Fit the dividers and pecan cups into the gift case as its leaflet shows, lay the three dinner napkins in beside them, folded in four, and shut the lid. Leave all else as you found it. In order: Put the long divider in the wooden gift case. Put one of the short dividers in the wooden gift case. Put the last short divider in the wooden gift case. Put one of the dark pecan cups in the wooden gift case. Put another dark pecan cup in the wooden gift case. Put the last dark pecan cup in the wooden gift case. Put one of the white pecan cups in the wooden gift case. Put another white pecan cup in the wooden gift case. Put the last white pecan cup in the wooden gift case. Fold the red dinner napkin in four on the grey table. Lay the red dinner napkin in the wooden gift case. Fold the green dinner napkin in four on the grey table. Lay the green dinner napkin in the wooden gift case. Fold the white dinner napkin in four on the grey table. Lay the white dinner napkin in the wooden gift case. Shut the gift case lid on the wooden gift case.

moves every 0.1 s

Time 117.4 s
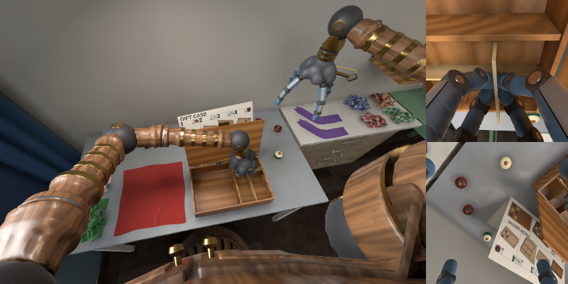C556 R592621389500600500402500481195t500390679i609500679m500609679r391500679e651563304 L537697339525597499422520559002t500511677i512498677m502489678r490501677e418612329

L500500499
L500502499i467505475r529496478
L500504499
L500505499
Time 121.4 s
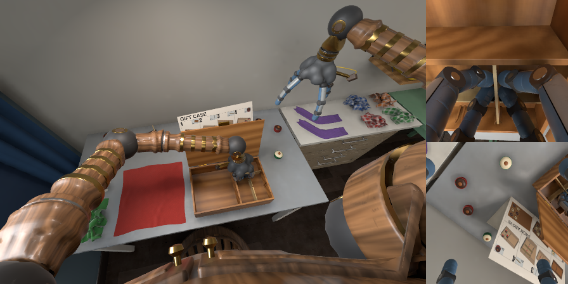C556 R592621389500600500402500481195t500390679i609500679m500609679r391500679e651563304 L536707339525597499422520559012t500516677i516498677m502484678r486502676e417617327

hold
L499499499t500504501i503501501m499495501r495499502
L499497499t500507501i506501501m499492501r489499503
L498495499i506501501m499491501r487498503
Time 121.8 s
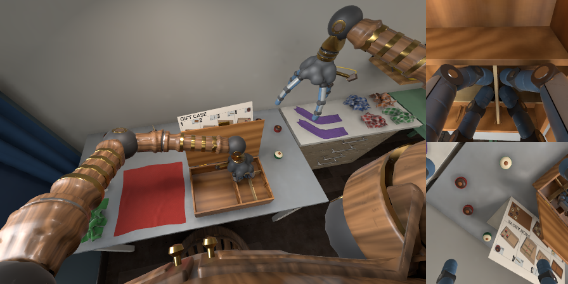C556 R592621389500600500402500481195t500390679i609500679m500609679r391500679e651563304 L536706339525597499422520559021t500520679i520499678m501480678r483501677e417616327

L498492498m498492501r488498503
L497488498t500502500i503501501m498494501r489498503
L497485499m499498501r492498502
L496483499m500501500r498499501
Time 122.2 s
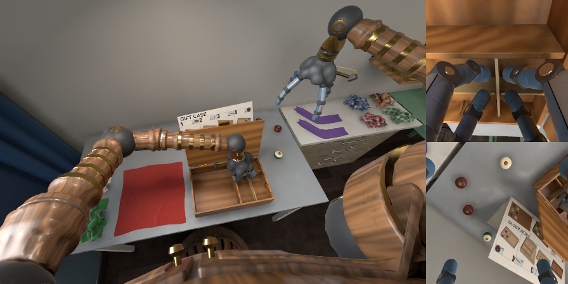C556 R592621389500600500402500481195t500390679i609500679m500609679r391500679e651563304 L535702339525597499422520559032t500525679i524500679m499472679r470500680e415615327

L496484498m501503500r504500499
L496486498r505501499
L497491498r504501499
L498494498
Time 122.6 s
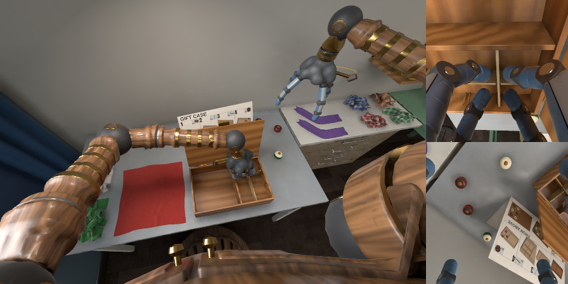C556 R592621389500600500402500481195t500390679i609500679m500609679r391500679e651563304 L533696338525597500422520559030t500525679i524500679m500475679r474500679e413612328

Lr501500500
hold
hold
L497498498500500501500
